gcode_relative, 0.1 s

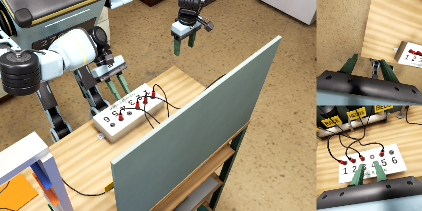R 430 31 105, 66 6 -75, 7 -100 -1, 31. L 420 323 157, 0 -1 -100, 8 -100 1, 66. Camera 1106 -398 981, -48 43 -76, 63 78 4

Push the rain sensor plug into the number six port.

T1 G91 G1 X1.2 Y-19.7 Z1.2 A-0.5 B4.1 C0.0 S33.5
